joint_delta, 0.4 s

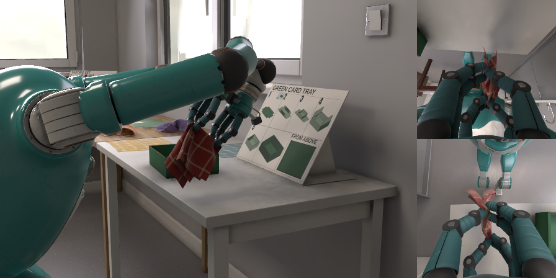R joints 136 44 -77 78 136 -113 -22, 436 -38 187, -56 -6 -83, -10 99 0, 0, tips 0 -6 143, 12 6 145, -12 6 145. L joints 132 27 -79 46 -48 115 -27, 501 -25 139, -62 -7 -78, 10 -99 1, 0, tips 0 7 143, 12 -8 145, -12 -7 145. Torso joints 271. Base. Camera 15 -1206 365, 36 92 -17, 93 -36 -1

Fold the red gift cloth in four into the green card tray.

R494490499481524482502501t500510495i500491496m500491496 L503495461489551504492500t500490495i500509496m500508497
